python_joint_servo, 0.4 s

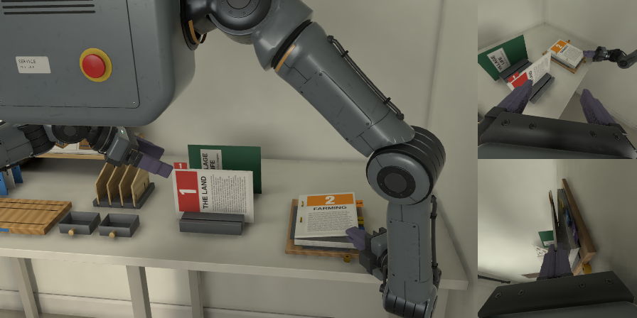R joints -20 51 -52 55 69 56 -15, 262 -446 52, 83 55 -7, -1 -12 -99, 4. L joints -38 18 -22 144 -39 -44 -171, 224 -16 238, 39 -73 -56, -88 -47 0, 94. Torso joints 526. Base. Camera -711 -369 673, 90 17 -41, 17 -98 -4
right.servo_j([-0.344, 0.882, -0.908, 0.953, 1.205, 0.982, -0.264])
right.gripper.move(0.004)
left.servo_j([-0.658, 0.316, -0.383, 2.505, -0.687, -0.769, -2.980])
left.gripper.move(0.094)
torso.move(0.526)
base.move(0.000, 0.000, 0.000)

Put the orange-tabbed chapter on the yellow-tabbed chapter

right.servo_j([-0.346, 0.884, -0.907, 0.960, 1.205, 0.981, -0.258])
right.gripper.move(0.017)
